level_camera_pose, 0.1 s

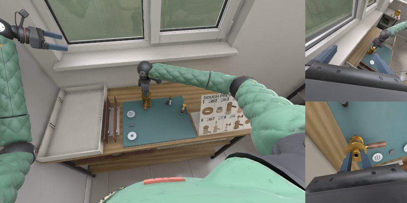R -41 710 601, 0 100 0, -2 0 -100, 27. L -448 367 637, 72 51 47, 54 2 -84, 110. Camera 851, 0 80 60, 100 0 0
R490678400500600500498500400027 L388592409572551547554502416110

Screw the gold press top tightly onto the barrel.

R490678400500600500498500400042
